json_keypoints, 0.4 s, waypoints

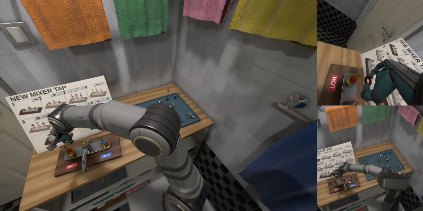R 440 346 142, -1 -1 -100, 74 67 -1, 10, tips 14 23 91, 15 54 92, 5 38 54. Base. Camera 13 123 624, 65 -32 -69, -45 -90 0
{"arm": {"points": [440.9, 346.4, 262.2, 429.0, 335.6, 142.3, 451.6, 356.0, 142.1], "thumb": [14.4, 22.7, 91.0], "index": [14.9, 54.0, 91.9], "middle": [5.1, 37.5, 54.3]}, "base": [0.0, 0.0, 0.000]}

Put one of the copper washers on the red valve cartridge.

{"arm": {"points": [444.7, 372.5, 252.1, 437.6, 365.9, 132.0, 452.0, 379.8, 132.1], "thumb": [15.2, 26.6, 89.5], "index": [15.6, 49.2, 90.5], "middle": [5.1, 37.5, 54.2]}, "base": [0.1, -0.2, 0.000]}
